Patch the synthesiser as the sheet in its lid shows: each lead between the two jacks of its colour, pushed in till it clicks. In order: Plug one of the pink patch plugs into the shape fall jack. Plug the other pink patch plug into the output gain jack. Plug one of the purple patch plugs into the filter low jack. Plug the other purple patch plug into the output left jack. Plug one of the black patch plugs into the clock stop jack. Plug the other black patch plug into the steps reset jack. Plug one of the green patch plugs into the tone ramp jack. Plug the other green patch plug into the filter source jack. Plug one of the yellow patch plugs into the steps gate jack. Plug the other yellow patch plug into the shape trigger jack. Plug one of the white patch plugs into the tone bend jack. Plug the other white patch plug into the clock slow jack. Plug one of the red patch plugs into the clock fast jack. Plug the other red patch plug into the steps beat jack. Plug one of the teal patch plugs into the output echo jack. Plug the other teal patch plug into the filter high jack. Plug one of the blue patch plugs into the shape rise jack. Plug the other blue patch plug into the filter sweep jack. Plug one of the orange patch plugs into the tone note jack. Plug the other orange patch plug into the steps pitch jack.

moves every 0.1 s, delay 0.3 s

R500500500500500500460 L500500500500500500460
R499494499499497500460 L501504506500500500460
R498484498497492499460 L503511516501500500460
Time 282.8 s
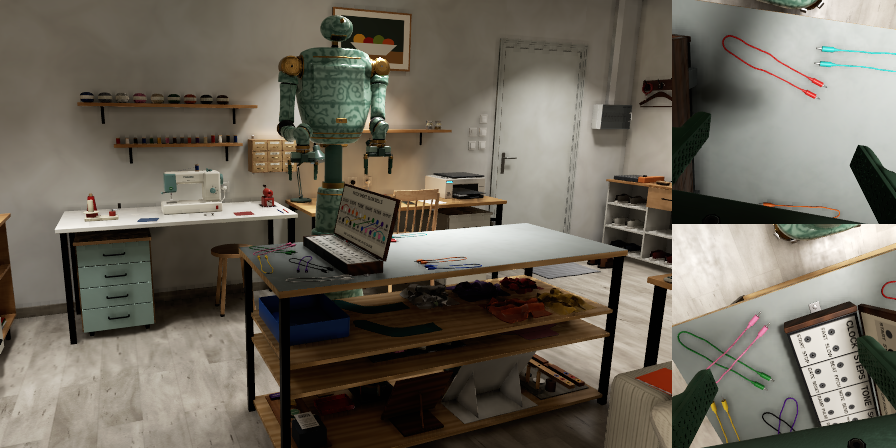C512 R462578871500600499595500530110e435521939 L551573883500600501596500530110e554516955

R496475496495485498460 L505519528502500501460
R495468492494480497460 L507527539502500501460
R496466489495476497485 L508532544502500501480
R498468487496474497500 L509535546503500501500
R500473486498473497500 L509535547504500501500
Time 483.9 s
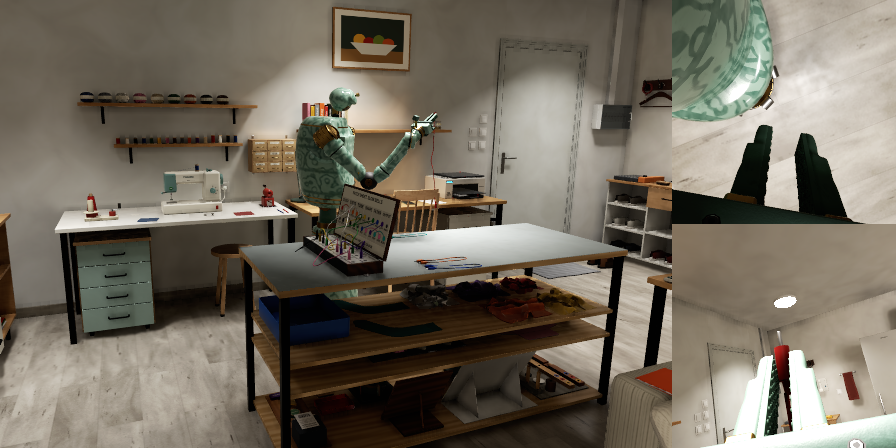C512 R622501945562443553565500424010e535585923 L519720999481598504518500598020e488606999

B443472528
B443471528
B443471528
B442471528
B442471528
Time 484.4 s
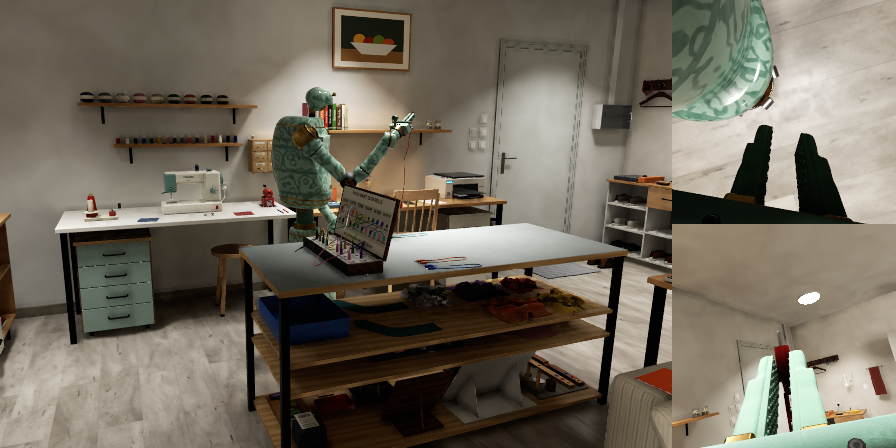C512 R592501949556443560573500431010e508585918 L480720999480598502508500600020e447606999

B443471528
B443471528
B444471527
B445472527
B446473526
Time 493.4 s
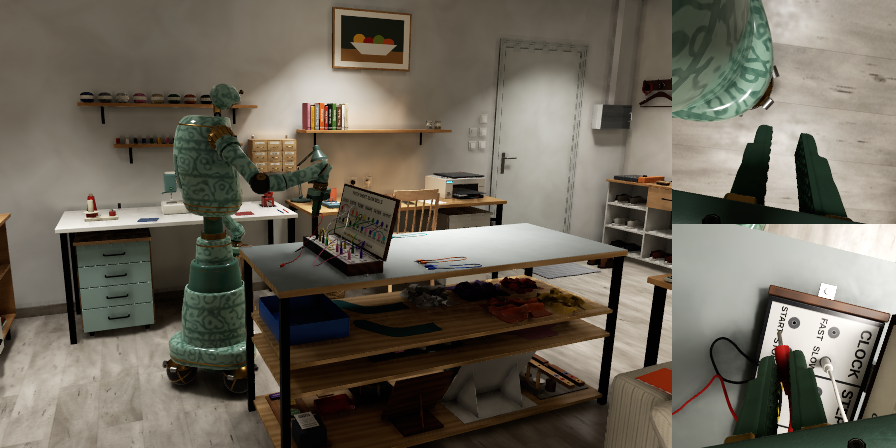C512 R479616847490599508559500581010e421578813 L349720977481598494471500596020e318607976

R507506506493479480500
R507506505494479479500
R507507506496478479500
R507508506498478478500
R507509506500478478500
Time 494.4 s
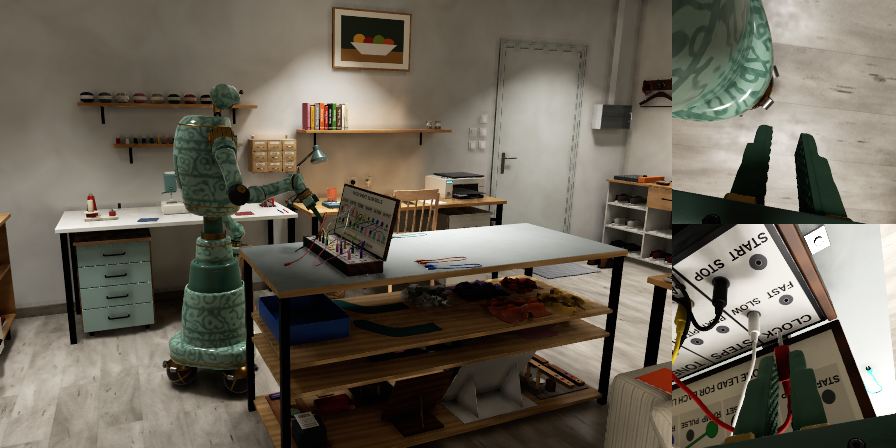C512 R487625855562578513480500598010e394587803 L349720977481598494471500596020e318607976

R501513501502496496500
R500505500
R500500499500500500500
hold
R500500500
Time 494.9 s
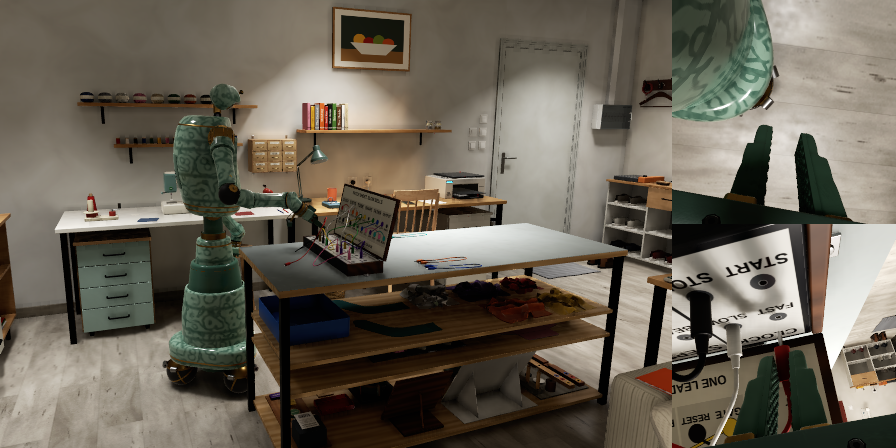C512 R488633857572563530461500592010e389586800 L349720977481598494471500596020e318607976

R502500501
R505500502
R506500501
R505500501
R502501501
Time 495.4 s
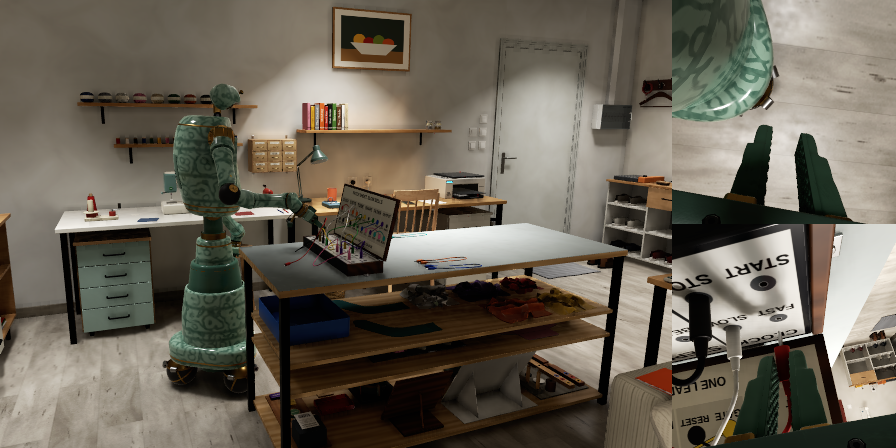C512 R489633857572563530461500592010e390587801 L349720977481598494471500596020e318607976

R500504500
R500505500
R500505500
R498503500
R496501500
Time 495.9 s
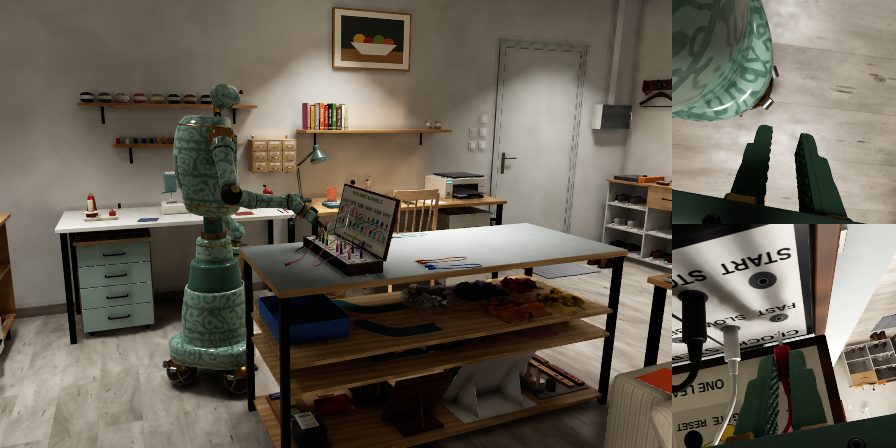C512 R491635857571563530461500592010e391587802 L349720977481598494471500596020e318607976

R496500500
R496500500
hold
R499500500
R500502500
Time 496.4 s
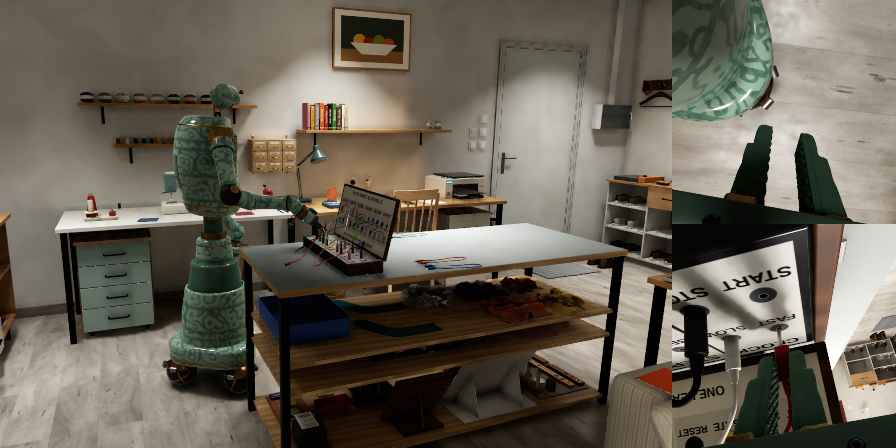C512 R489636857571563530461500592010e390588802 L349720977481598494471500596020e318607976

R500504500
R500505500
R500506500
R500507500
R499508500
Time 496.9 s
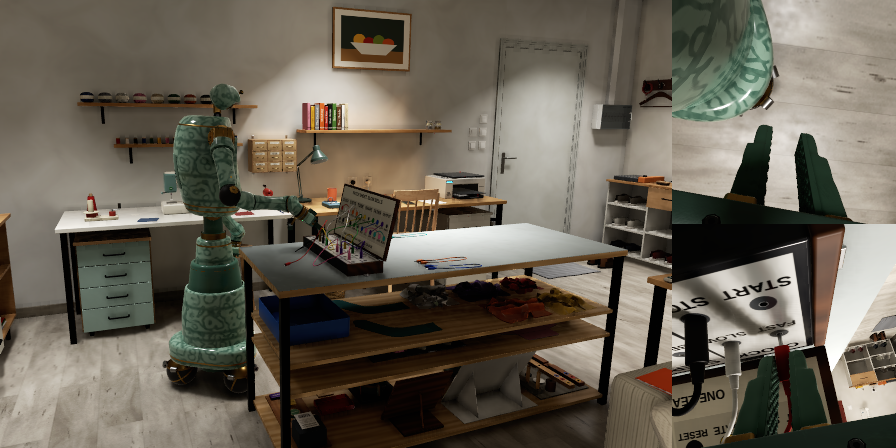C512 R489637857572563530461500592010e390588802 L349720977481598494471500596020e318607976

R500509500
R500510500
R500512500
R500514500
R501501500500500501500
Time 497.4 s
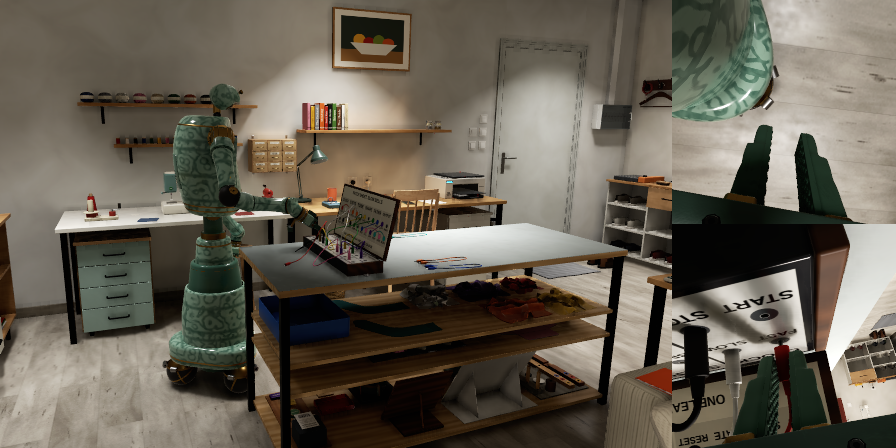C512 R489638857573562530461500592010e389589803 L349720977481598494471500596020e319607976

hold
R501497500
hold
hold
hold
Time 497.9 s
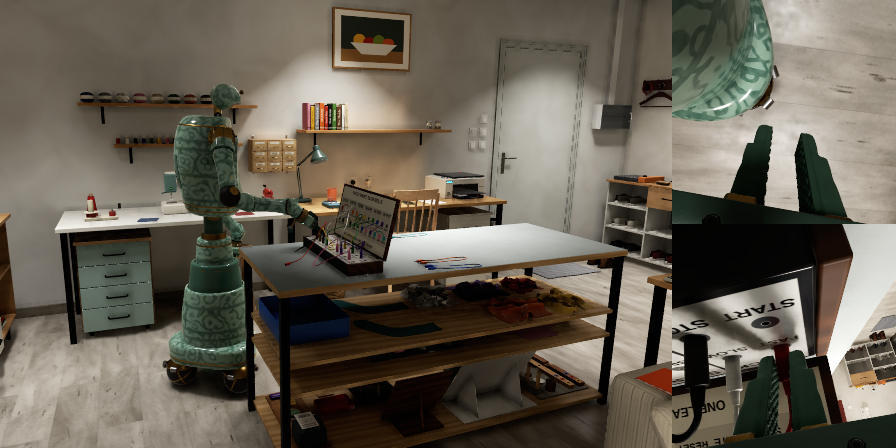C512 R489639857572563531461500592010e389589803 L349720977481598494471500596020e318607976

R500500500499500500500
R500503500
R500504500500500500500
hold
hold
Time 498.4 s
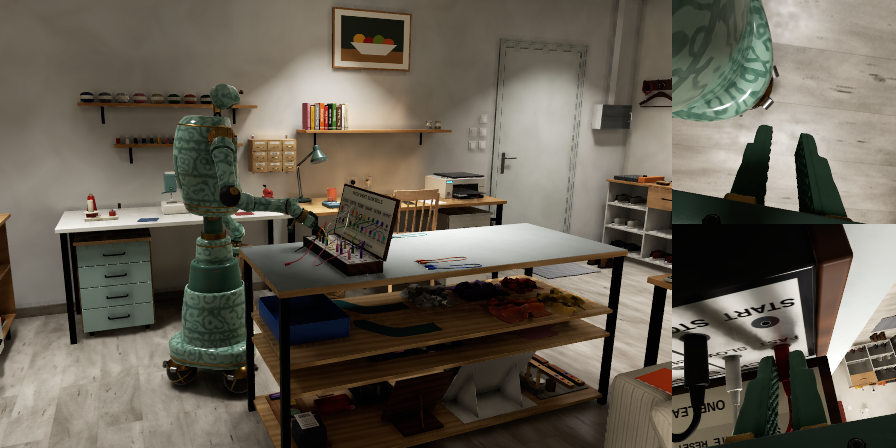C512 R489639857572563530461500592010e390589804 L349720977481598494471500596020e318607976

R501500500500500500500
hold
hold
hold
R500500500
hold
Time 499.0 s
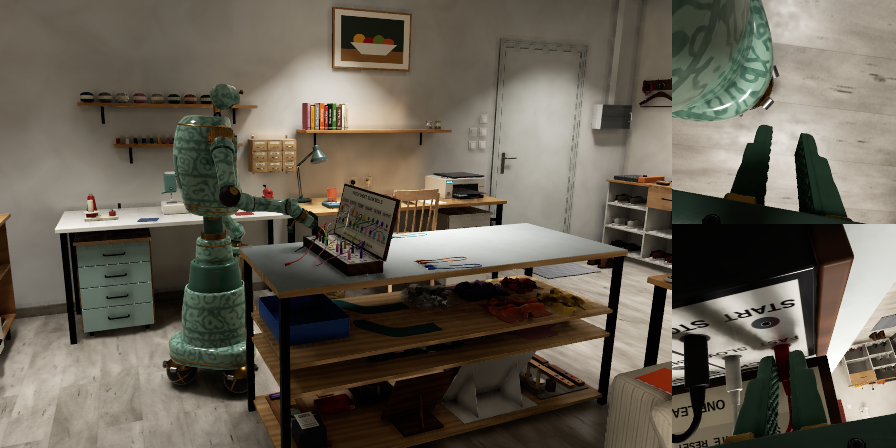C512 R489639857572563530461500592010e390589803 L349720977481598494471500596020e319607976

hold
hold
R500500500500500500510
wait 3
R498498499500500500503
R491493496500500501500
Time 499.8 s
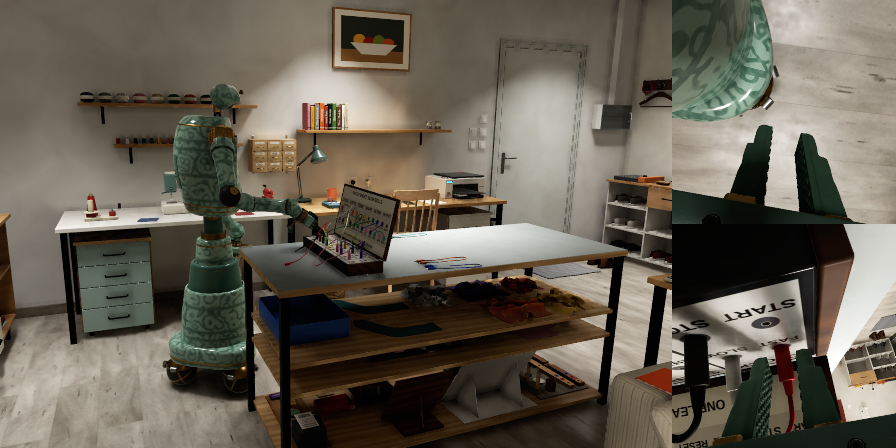C512 R489640857572562530461500592020e389589803 L349720977481598494471500596020e318607976

R483485494
R475474497500502501500
R477469506499504501500
R499479527499507502500
R522490544499510505500
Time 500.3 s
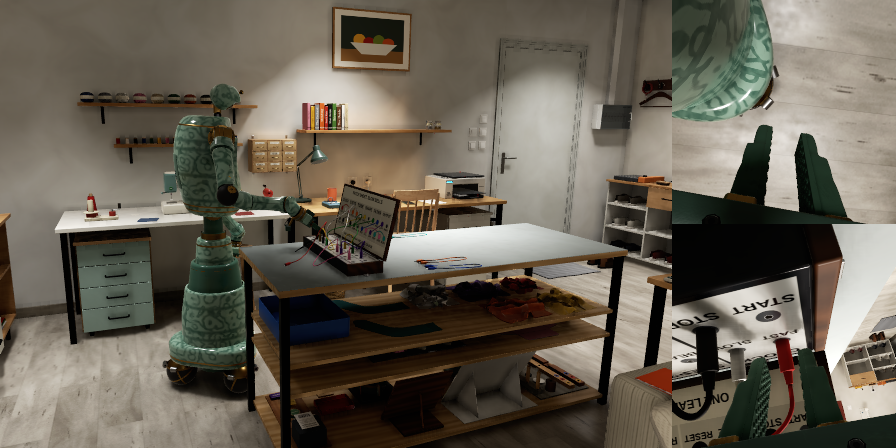C512 R484635855571563530461500592023e384586798 L349720977481598494471500596020e318607976

R531493544497510511500
R524491527495507517500
R505488492494503523500
R487486460494499527500
R477485443494496527500
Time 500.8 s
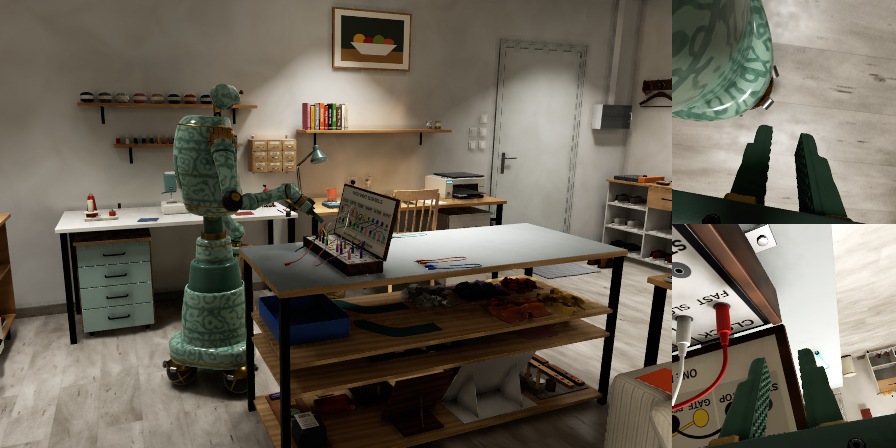C512 R489626872566573517476499597023e398597820 L349720977481598494471500596020e318607976

R474486437493494527500
R474489435492493526500
R475492433492491524500
R476496432492487522500
R479500431491484521500e501473478
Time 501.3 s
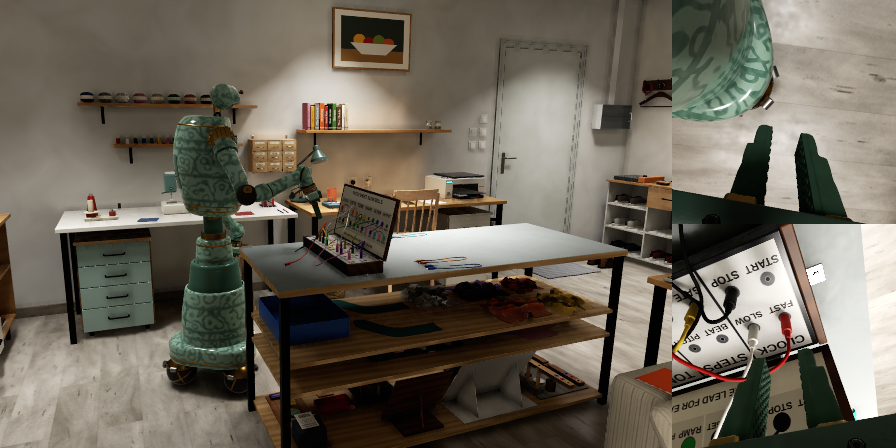C512 R481619848525597508471500596023e407583806 L349720977481598494471500596020e319607976

R484507431491480518500e500484488
R488514433491477515500e499494495
R489521439489476514500e501503503
R490525446486477515500
R489526456482480516500
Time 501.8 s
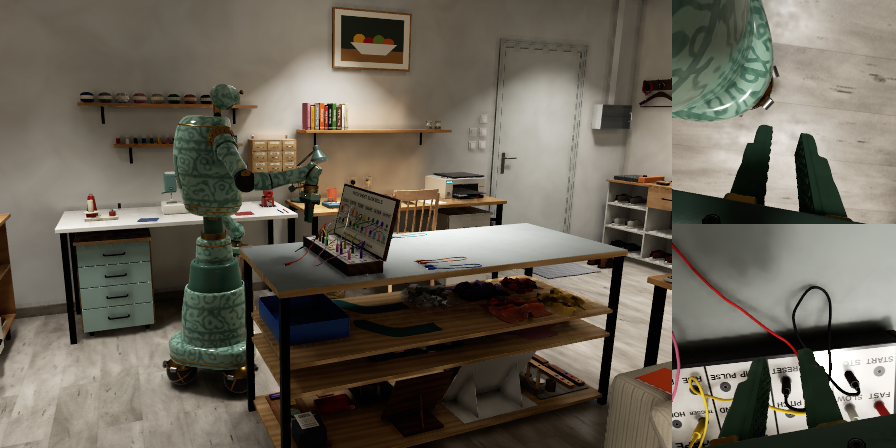C512 R471620812489599493444499583023e408571796 L349720977481598494471500596020e318607976

R487526465479485517500
R486524474477490517500
R486521481476493516500
R488517487480495513500
R491512492485497509500
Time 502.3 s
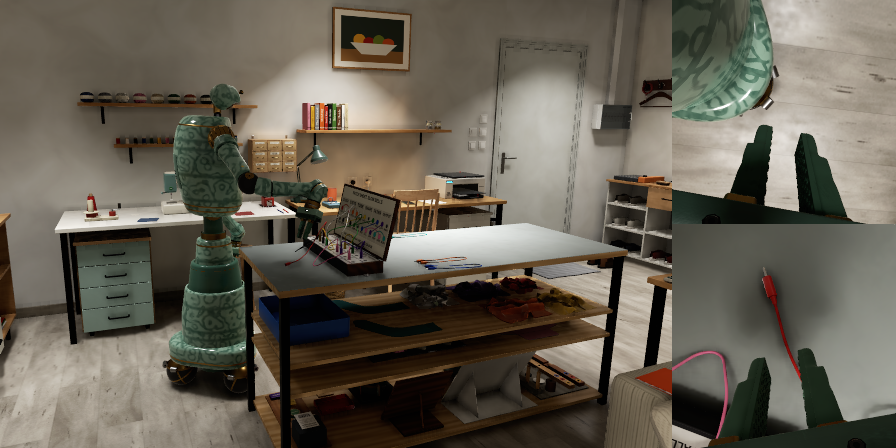C512 R466633788468585458419499559023e413577804 L349720977481598494471500596020e318607976

R495506496491499504500
R498501499497499501500
hold
R499500499500500500500
hold
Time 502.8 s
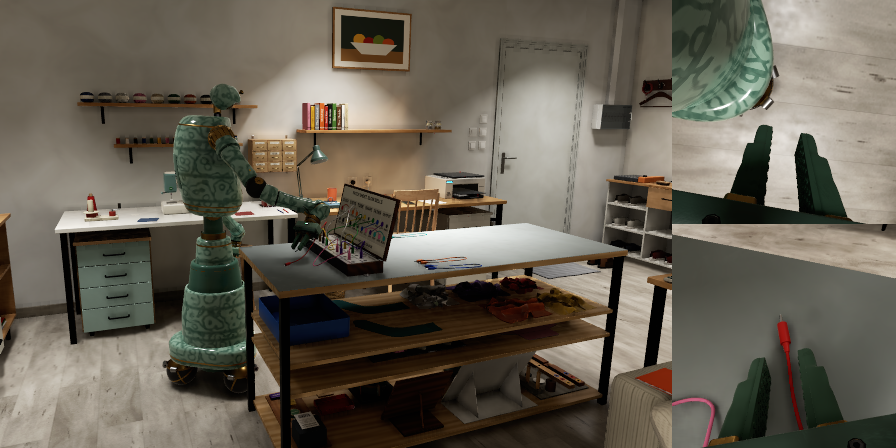C512 R462640783458564435416500554023e417580812 L349720977481598494471500596020e318607976

hold
R498501499
R493505491
R489511483
R486516478
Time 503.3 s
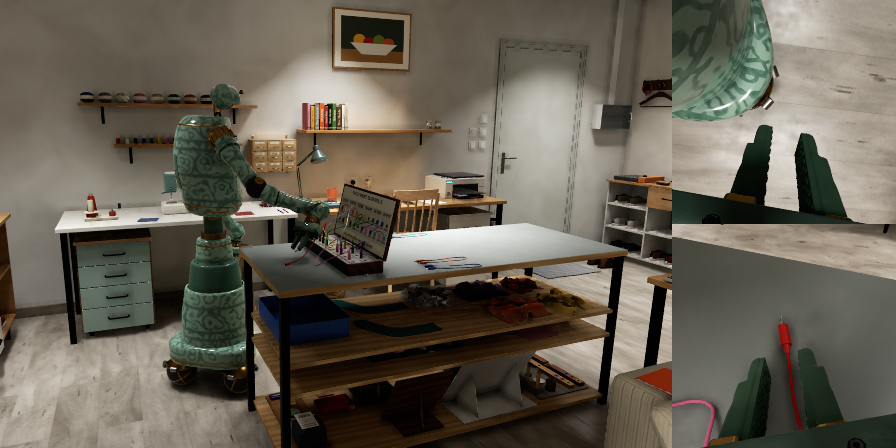C512 R462640783459564435416500554023e416580812 L349720977481598494471500596020e318607976

R486518478
R490519484500499500500
R494517492
R497513497
R499508498500500500477
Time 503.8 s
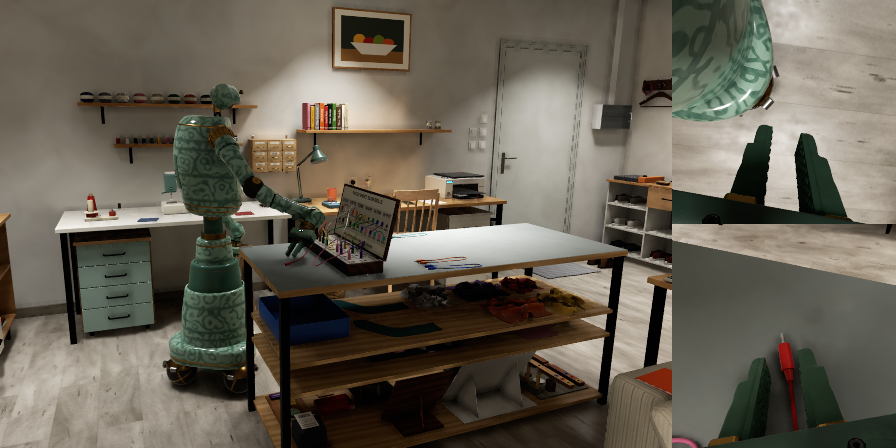C512 R455648773458563435416500554023e414580809 L349720977481598494471500596020e318607976

R500504499
hold
hold
hold
hold
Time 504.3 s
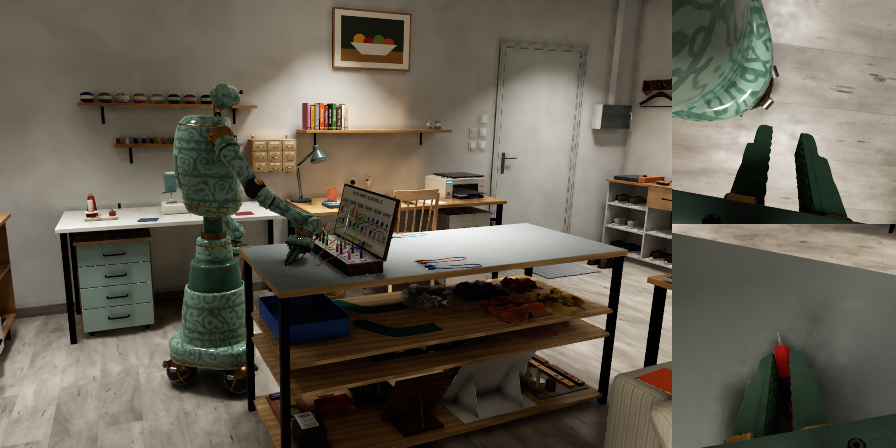C512 R454653771458563434415500553011e415581811 L349720977481598494471500596020e318607976

R501490502502501498500
R505478505504502497500
R513465511509507493500
R522458520514512489500
R528459526518514486500
R531465529519515483500
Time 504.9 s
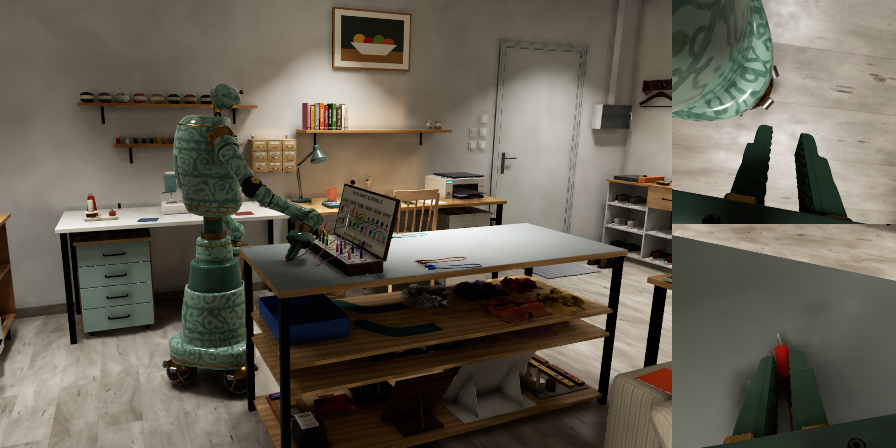C512 R457644774460570441418501557011e412578805 L349720977481598494471500596020e319607976

R532467531518515481500
R532467534518515480500
R531467537517515479500
R530467540516515478500
R529469543515514477500
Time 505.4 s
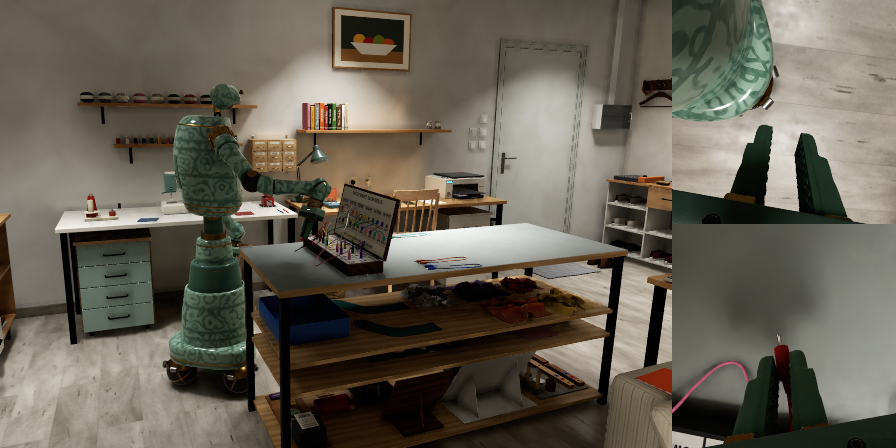C512 R473625790476595479436501577011e414571800 L349720977481598494471500596020e319607976

R527473545514514476500
R524485546512514476500
R521498546511514475500
R519512546510514474500e475542521
R516523544508514474500e470548531
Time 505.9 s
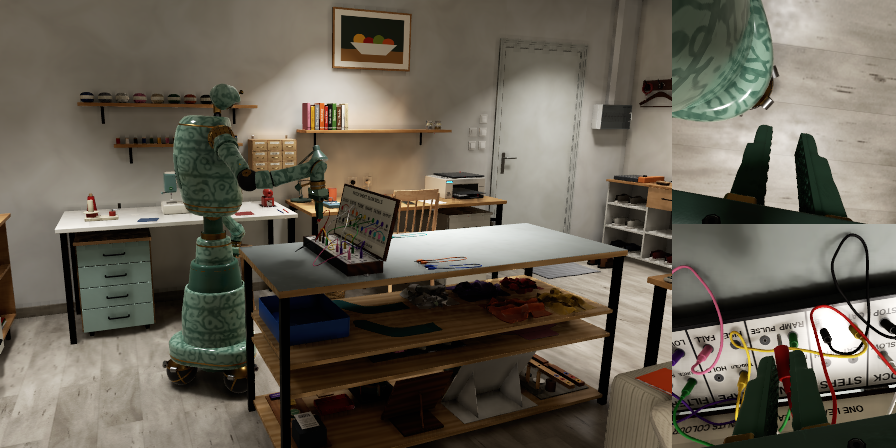C512 R488611814516599506459501591011e409573798 L349720977481598494471500596020e319607976

R513534539506514476500
R510540533504512479500
R505537522502507485500
R502529511
R500517503500501498500
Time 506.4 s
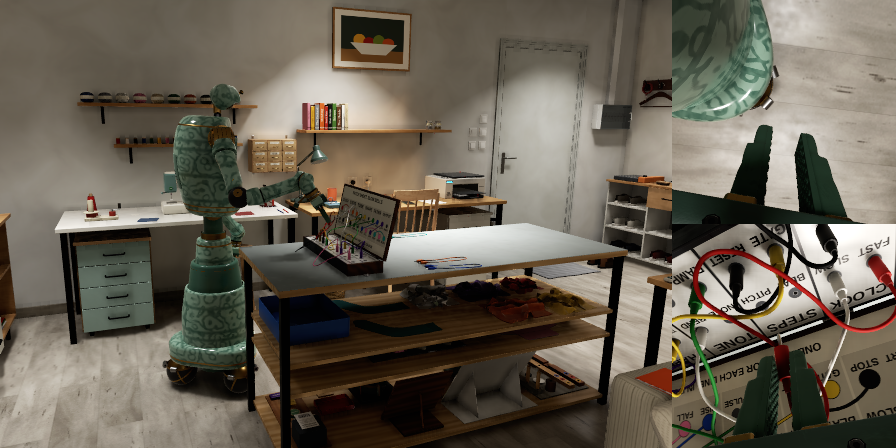C512 R496625835558581510484500599011e395595814 L349720977481598494471500596020e318607976

hold
R499500500
hold
hold
R500500500
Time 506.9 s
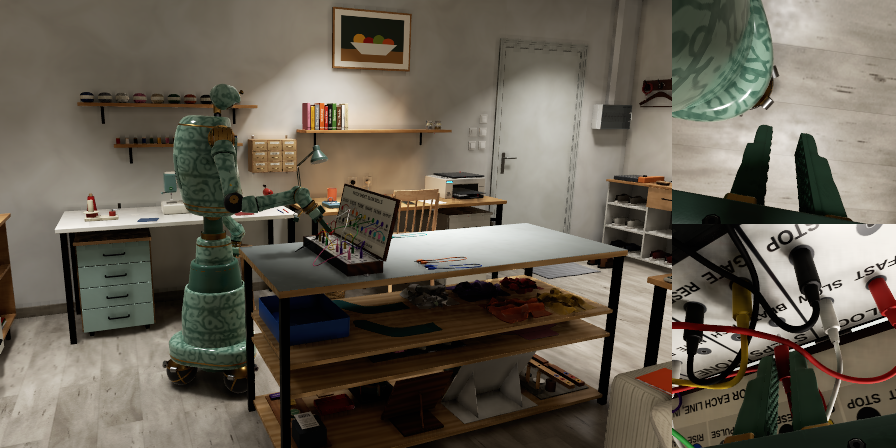C512 R496633838564577508487500599011e391598818 L349720977481598494471500596020e318607976

R500502500
R500504500
R500505501
R500505501
R499505500
R499505500
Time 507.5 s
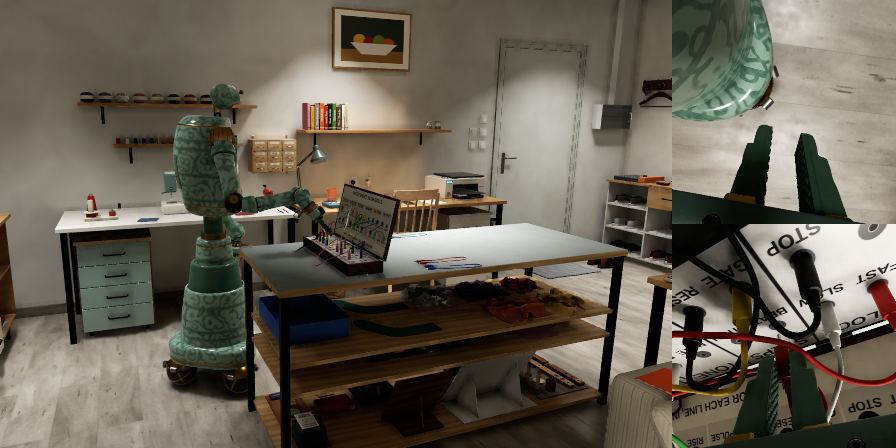C512 R497634838563577508487500599011e391598818 L349720977481598494471500596020e318607976

R500505500
R500504500
R499505500
R499506500
R499507500
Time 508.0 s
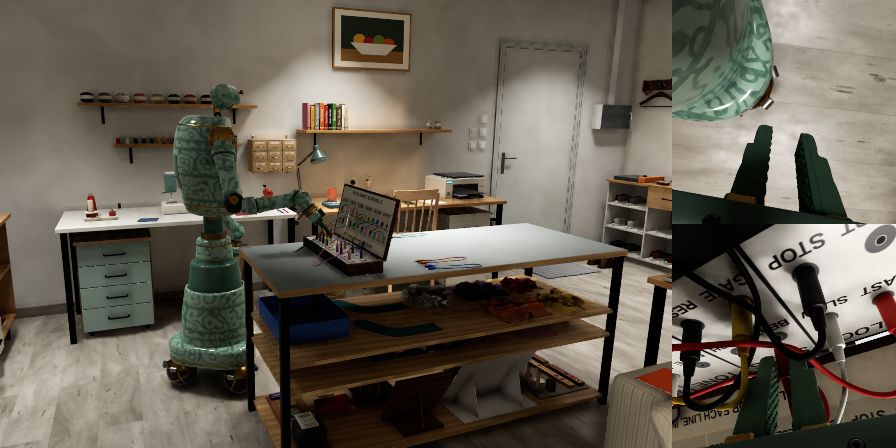C512 R497637838564577508487500599011e391599818 L349720977481598494471500596020e318607976

R499508500
R499509500
R499510501
R499511501500500501500
R499511501
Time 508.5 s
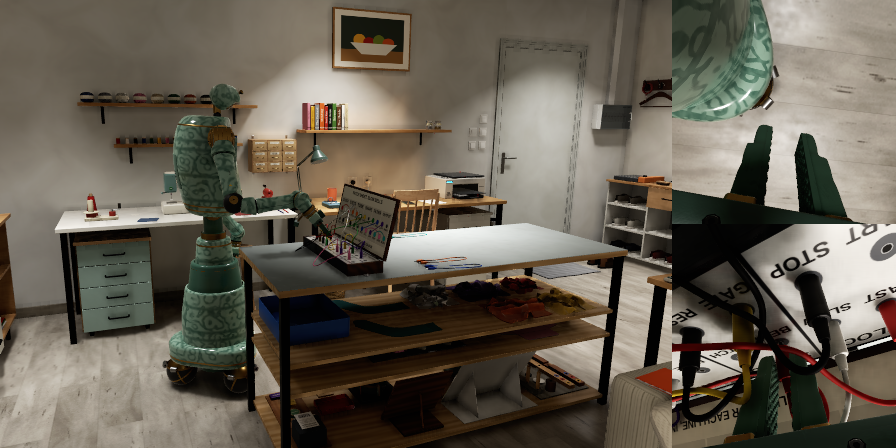C512 R497638838564576508487500599011e390599819 L349720977481598494471500596020e318607976

R499511500
R499514500
R501501500500500501500
R500501500
hold
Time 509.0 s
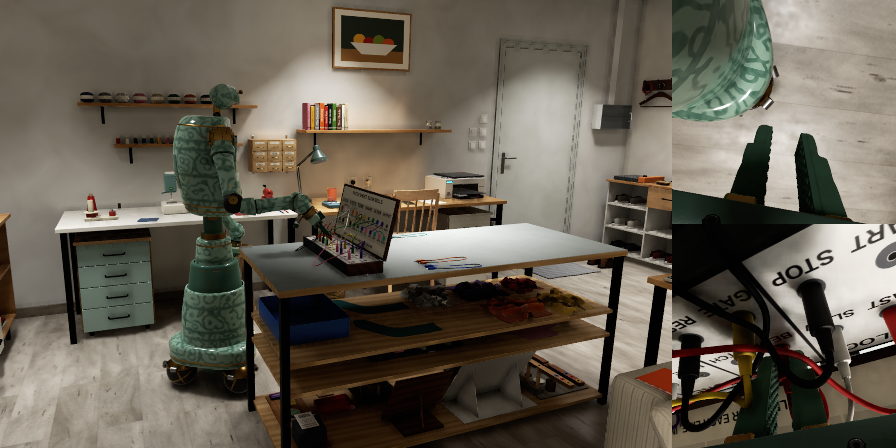C512 R497639838565575508487501599011e390599819 L349720977481598494471500596020e319607976

hold
hold
hold
R500500500
hold
hold
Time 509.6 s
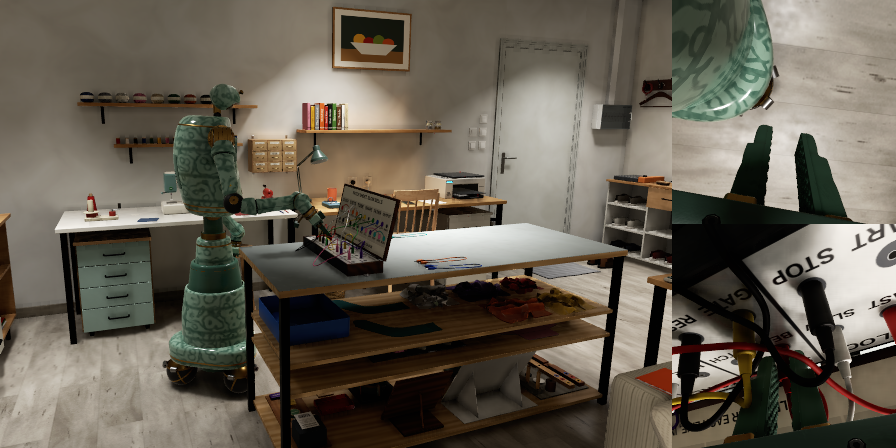C512 R497639838564576508486501599011e390599819 L349720977481598494471500596020e318607976

hold
R500500500500500500510
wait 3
R500500500500500500497
hold
R500500500500500500505
R494494499
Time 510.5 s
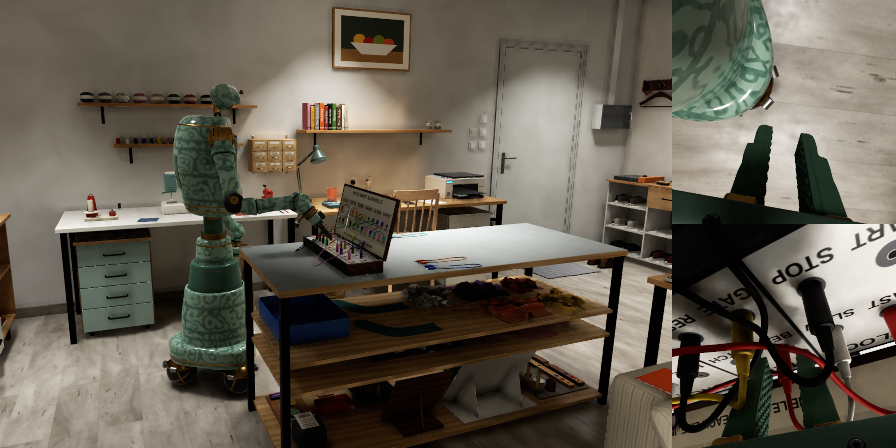C512 R497639838564576508486501599020e391599819 L349720977481598494471500596020e318607976

R486485499501500500500
R478471498501499501500
R473457497501497502500
R483447498500490504500
R500441500498482508500
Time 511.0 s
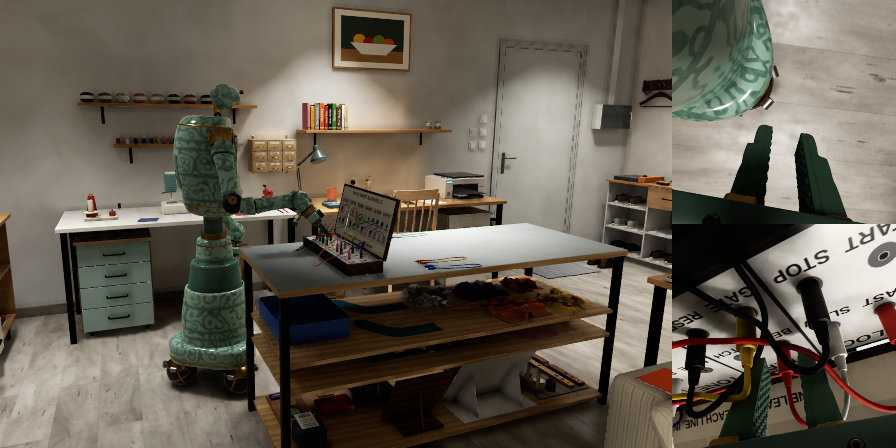C512 R493635838564577509486500599023e386598815 L349720977481598494471500596020e318607976

R515439502497477511500
R521440503496474512500
R518439502495477512500e557448486
R512436500494482512500e552448495
R505435499493489512500e544447499
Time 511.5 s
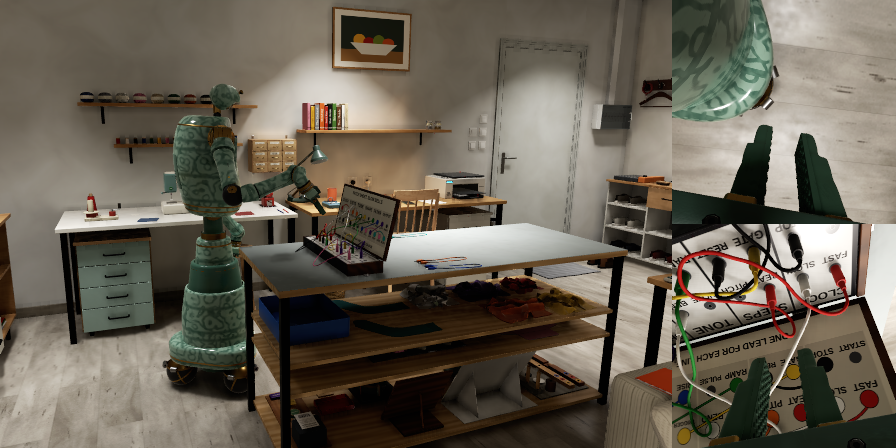C512 R491605838549585522459500591023e403579800 L349720977481598494471500596020e318607976

R499437497492495512500e536447501
R495447496493500510500e526455502
R493460497494502507500
R495477498497502504500
R498491499499501502500
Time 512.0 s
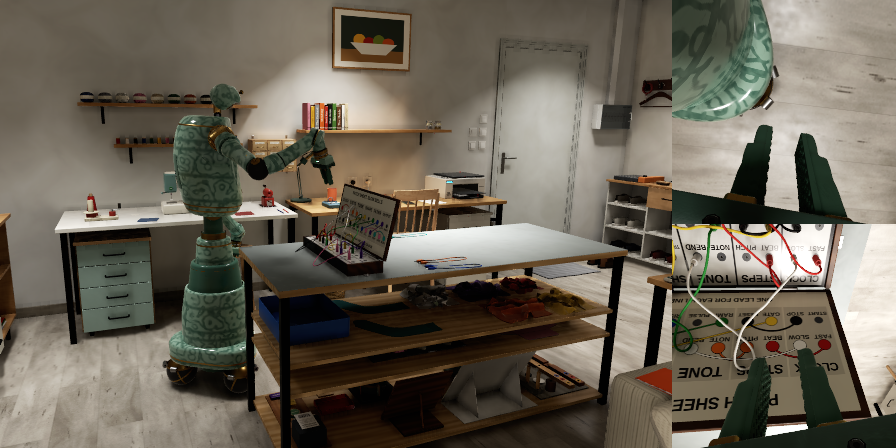C512 R494572838523595519439499579023e425552799 L349720977481598494471500596020e318607976

hold
hold
hold
R500499501
R500499501
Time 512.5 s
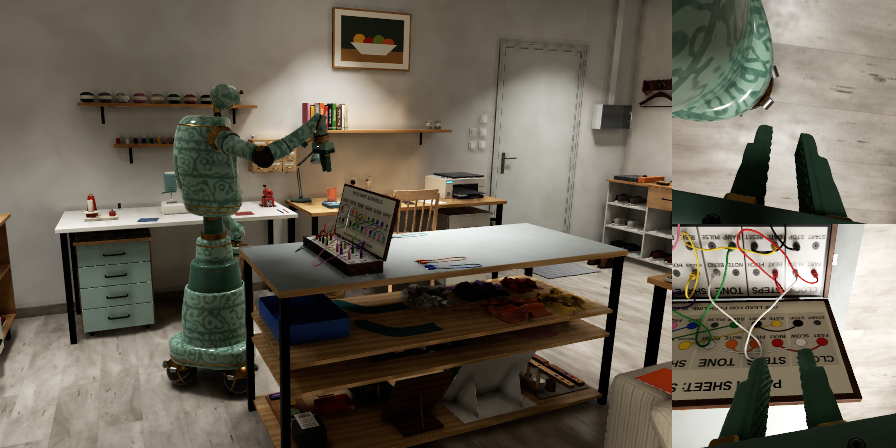C512 R492564837518597514441500581023e427546799 L349720977481598494471500596020e318607976

R500499501
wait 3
B502500501
B505500503
B510501505
B515501507
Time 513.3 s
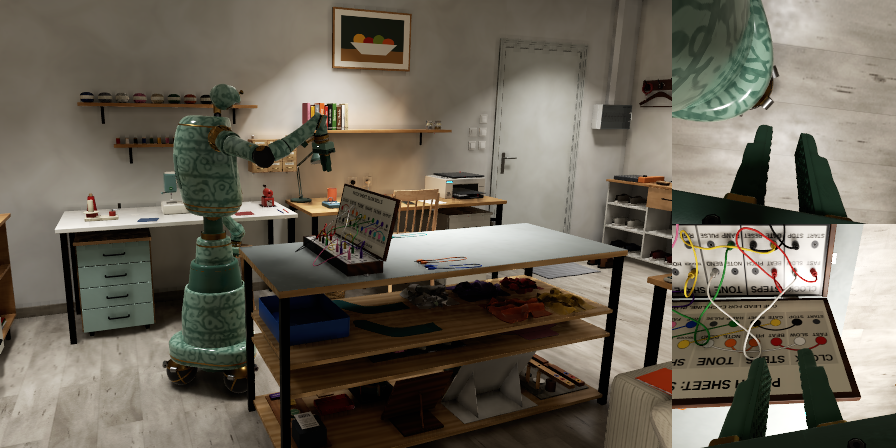C512 R492563837518597514441500580023e428546800 L349720977481598494471500596020e319607976

B519501509
B523501511
B526501513
B529501515
R500500501 B531502516
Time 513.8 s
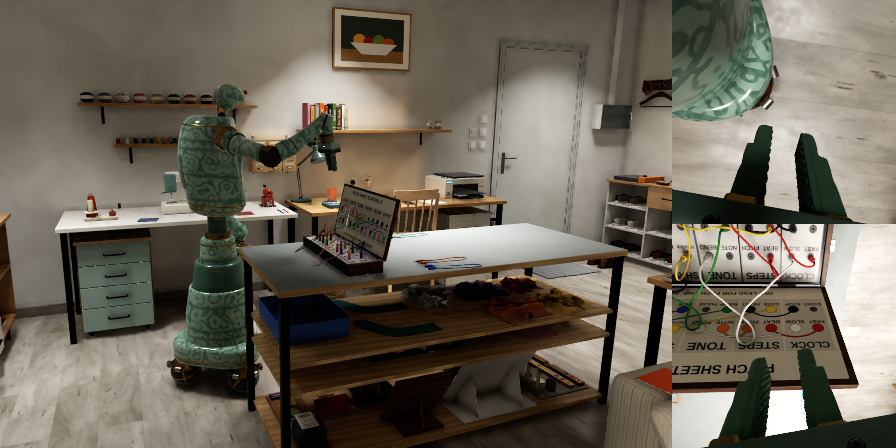C512 R501563844518597514439500579023e439546805 L354720979481598494468500595020e325607978

B532502516
B533502516
B533502516
B532502516
B530502515
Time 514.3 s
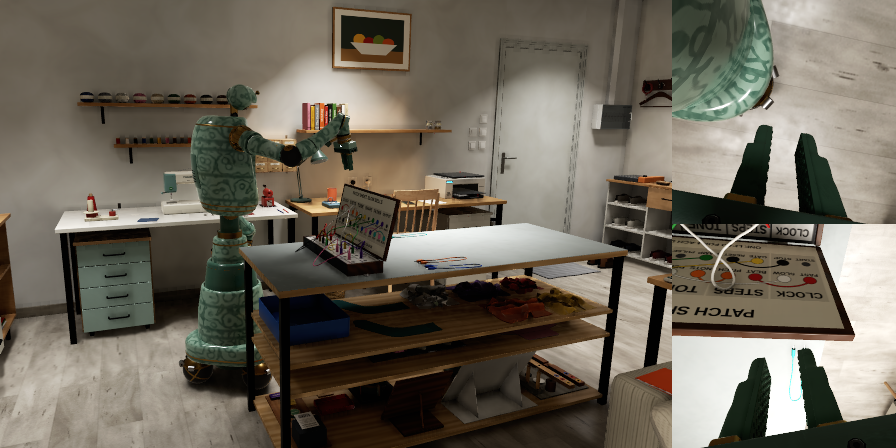C512 R520564859517597515434500575023e461546817 L366720986482598493463500593020e337607983

B528501514
B526501513
B522501511
B518501509
B514501507
